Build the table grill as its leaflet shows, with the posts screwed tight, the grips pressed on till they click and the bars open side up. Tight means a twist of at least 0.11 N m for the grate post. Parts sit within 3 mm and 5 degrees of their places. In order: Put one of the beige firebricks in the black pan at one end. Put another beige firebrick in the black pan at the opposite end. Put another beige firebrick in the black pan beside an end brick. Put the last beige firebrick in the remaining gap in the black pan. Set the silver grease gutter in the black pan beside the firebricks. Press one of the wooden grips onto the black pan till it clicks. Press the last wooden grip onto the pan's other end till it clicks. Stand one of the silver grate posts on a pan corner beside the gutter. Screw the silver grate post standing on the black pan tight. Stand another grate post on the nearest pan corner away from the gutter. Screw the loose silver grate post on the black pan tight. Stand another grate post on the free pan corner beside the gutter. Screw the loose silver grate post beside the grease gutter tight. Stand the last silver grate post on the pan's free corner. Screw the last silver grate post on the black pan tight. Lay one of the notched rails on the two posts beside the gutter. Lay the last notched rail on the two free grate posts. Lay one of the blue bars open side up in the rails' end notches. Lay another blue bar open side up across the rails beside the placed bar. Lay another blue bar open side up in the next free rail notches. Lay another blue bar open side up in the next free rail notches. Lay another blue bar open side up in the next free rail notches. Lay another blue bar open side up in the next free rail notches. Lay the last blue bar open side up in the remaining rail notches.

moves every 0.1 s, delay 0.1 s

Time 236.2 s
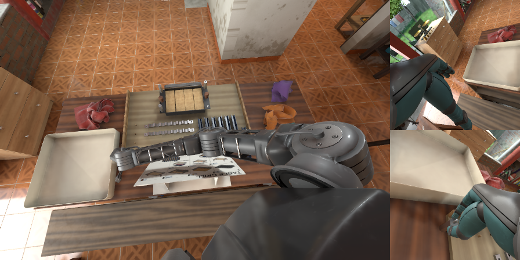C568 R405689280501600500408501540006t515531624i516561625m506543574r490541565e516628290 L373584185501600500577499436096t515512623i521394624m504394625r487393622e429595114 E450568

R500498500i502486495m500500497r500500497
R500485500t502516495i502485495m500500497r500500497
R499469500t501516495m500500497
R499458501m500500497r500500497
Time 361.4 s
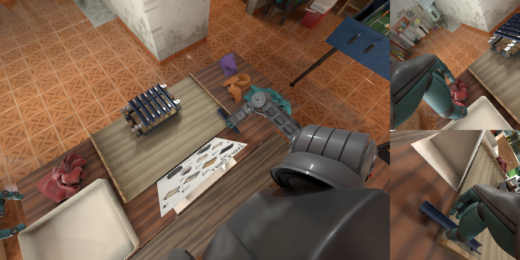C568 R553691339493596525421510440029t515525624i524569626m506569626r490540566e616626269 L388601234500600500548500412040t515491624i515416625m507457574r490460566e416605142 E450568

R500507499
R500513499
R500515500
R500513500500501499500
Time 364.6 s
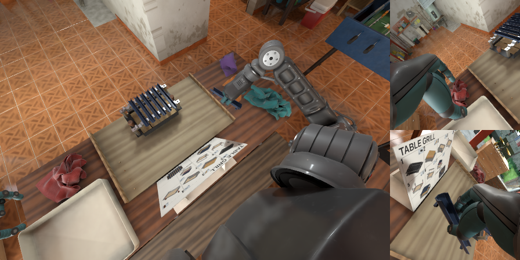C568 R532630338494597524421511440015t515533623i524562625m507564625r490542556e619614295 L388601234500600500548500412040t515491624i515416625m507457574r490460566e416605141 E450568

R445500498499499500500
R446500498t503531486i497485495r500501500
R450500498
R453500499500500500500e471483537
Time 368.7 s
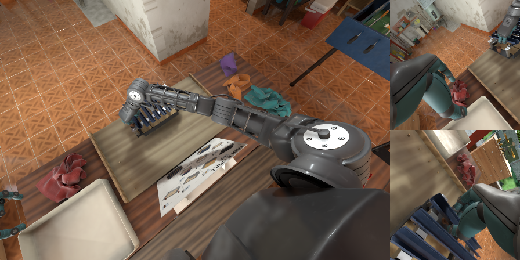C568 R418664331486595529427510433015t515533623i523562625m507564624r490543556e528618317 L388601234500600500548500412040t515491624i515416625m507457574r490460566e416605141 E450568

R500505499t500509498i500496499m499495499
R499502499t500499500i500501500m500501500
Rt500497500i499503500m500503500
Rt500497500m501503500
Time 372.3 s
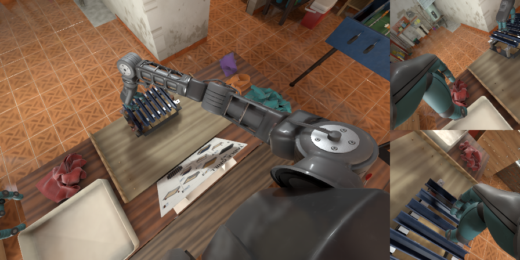C568 R426654347514596523425525439034t515522624i523571626m506571625r490540566e518604322 L388601234500600500548500412040t515491624i515416625m507457574r490460566e416605141 E450568

hold
hold
R500506501
R500513501500501499500
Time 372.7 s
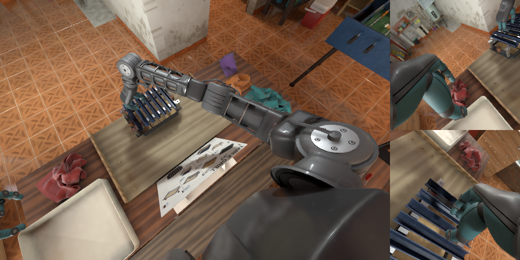C568 R425655347514596523425525439034t515522624i523571626m506571625r490540566e518604322 L388601234500600500548500412040t515491624i515416625m507457574r490460566e416605141 E450568

R500515500
R499513499
R498508498
R496505496
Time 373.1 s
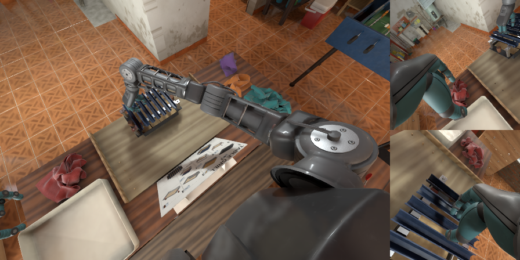C568 R425660347515596523425526439034t515522624i523571626m506571625r490540566e517605321 L388601234500600500548500412040t515491624i515416625m507457574r490460566e416605141 E450568

R495503496
R496503497
R498502498
hold
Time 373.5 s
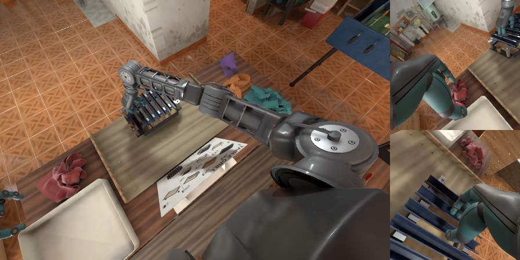C568 R424662346515596523425526439034t515522624i523571626m506571625r490540566e515605319 L388601234500600500548500412040t515491624i515416625m507457574r490460566e416605141 E450568

hold
hold
R501497501
R502492502
R501487502
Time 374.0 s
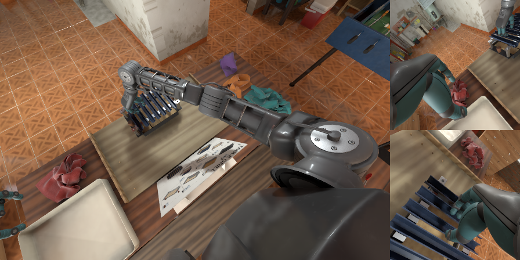C568 R424660346515596523425526439034t515522624i523571626m506571625r490540566e515605320 L388601234500600500548500412040t515491624i515416625m507457574r490460566e416605141 E450568

R500484501
R500483500
R500485500
R500491500
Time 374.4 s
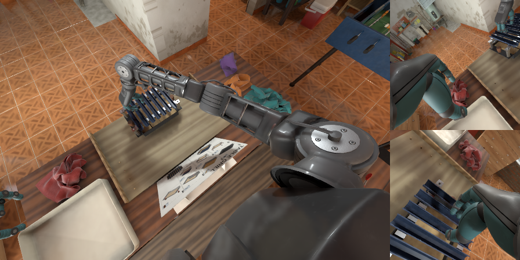C568 R424653346515596523425526439034t515522624i523571626m506571625r490540566e516603321 L388601234500600500548500412040t515491624i515416625m507457574r490460566e416605141 E450568

R500497500
hold
hold
R502486500
R505473499500501501500t500494500i500506500m500506500
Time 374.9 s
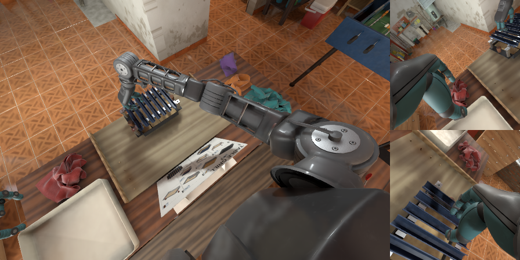C568 R424652346515596523425526439034t515522624i523571626m506571625r490540566e516603321 L388601234500600500548500412040t515491624i515416625m507457574r490460566e416605141 E450568

R510467500499507502500t500482500i500518500m500518500
R517469499498513503500t500473500i500527500m500527500
R522469498497516504500
R524469498496518505500
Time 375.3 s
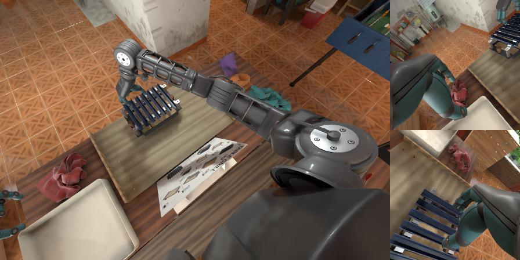C568 R430638345514597519416522450078t515501625i523594626m506594625r490540566e523604325 L388601234500600500548500412040t515491624i515416625m507457574r490460566e416605141 E450568

R525468498496518505500e532506511
R526468498497518505500
R526468499497518505500
R525469498496518505500
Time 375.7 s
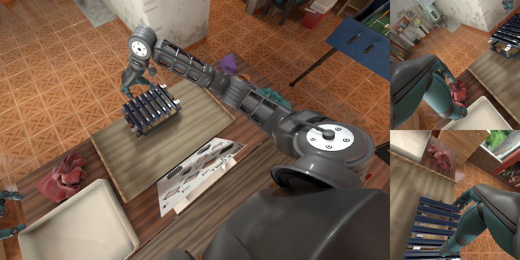C568 R442622344509599510403511477090t515494624i523599626m506600625r490540566e540608331 L388601234500600500548500412040t515491624i515416625m507457574r490460566e416605141 E450568

R525468498496518504500
R526468498497517504500
R525470498497517505500
R523472498497517505500
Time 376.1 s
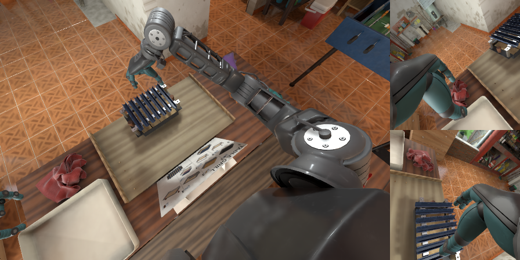C568 R453608343503600503400503503090t515494624i523599626m506600625r490540566e549609333 L388601234500600500548500412040t515491624i515416625m507457574r490460566e416605141 E450568

R518477498497513503500
R513483499498508502500
R507492499499504501500
hold
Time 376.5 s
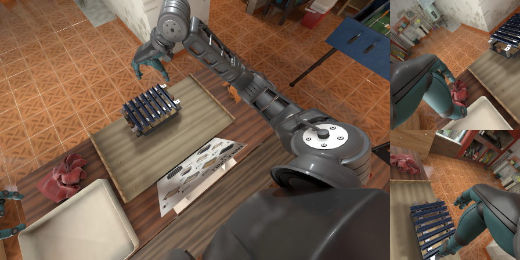C568 R459601343499600500402499517090t515494624i523599626m506600625r490540566e553608334 L388601234500600500548500412040t515491624i515416625m507457574r490460566e416605141 E450568

R500500500
hold
hold
hold
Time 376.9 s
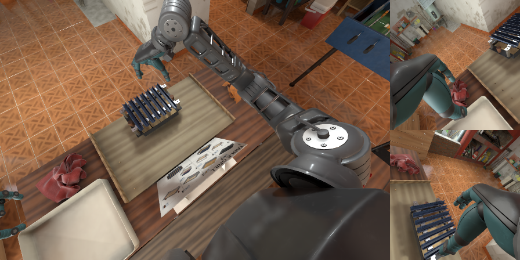C568 R459601343500600500402500517090t515494624i523599626m506600625r490540566e553608334 L388601234500600500548500412040t515491624i515416625m507457574r490460566e416605141 E450568

hold
hold
hold
hold
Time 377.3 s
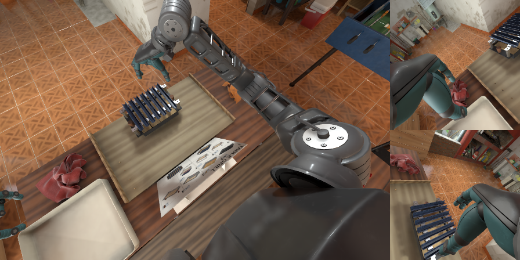C568 R459601343500600500402500517090t515494624i523599626m506600625r490540566e553608334 L388601234500600500548500412040t515491624i515416625m507457574r490460566e416605141 E450568

done
